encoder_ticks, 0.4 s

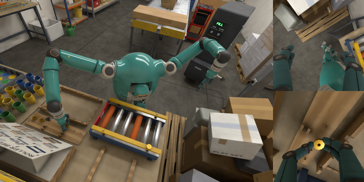R joints 55 121 -76 113 -73 55 -1, 275 -546 50, 0 1 -100, -100 -9 0, 22, tips 0 -20 145, 12 18 146, -12 19 146. L joints 62 133 -28 117 -47 99 -43, 253 418 337, 0 0 -100, 45 -89 0, 126, tips 0 75 145, 12 -74 147, -12 -74 147. Torso joints 469. Base. Camera 769 -264 930, -64 23 -73, 21 97 12
2670,3422,1187,3335,1223,2670,2032,22,0,-20,145,12,18,146,-12,19,146,2756,3562,1728,3378,1513,3174,1556,126,0,75,145,12,-74,147,-12,-74,147,469,0,0,2048

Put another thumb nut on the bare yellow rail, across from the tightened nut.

2759,3491,1280,3357,1288,2839,2030,6,0,-12,143,12,12,144,-12,13,144,2757,3562,1728,3377,1514,3174,1556,126,0,75,145,12,-74,147,-12,-74,147,469,0,0,2048
